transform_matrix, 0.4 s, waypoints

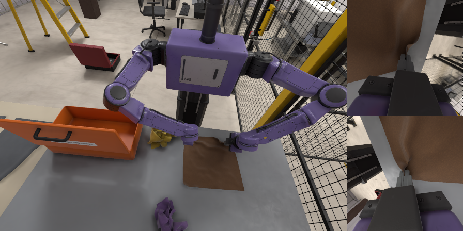R 274 -4 874, -42 8 -91, 91 0 -42, 2. L 273 210 875, -42 -14 -90, -90 1 43, 3. Base. Camera 748 -62 1657, -62 -5 -78, -14 99 4
right matrix: 0.037 0.909 -0.415 0.274 0.997 -0.004 0.079 -0.004 0.070 -0.417 -0.906 0.874; gripper: 0.002
left matrix: 0.054 -0.905 -0.423 0.273 -0.990 0.005 -0.139 0.210 0.128 0.426 -0.896 0.875; gripper: 0.003
base: 0.000 0.000 0.000

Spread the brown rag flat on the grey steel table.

right matrix: 0.037 0.907 -0.420 0.274 0.997 -0.006 0.077 -0.005 0.067 -0.421 -0.904 0.874; gripper: 0.000
left matrix: 0.054 -0.905 -0.423 0.272 -0.990 0.006 -0.139 0.213 0.128 0.426 -0.895 0.875; gripper: 0.006
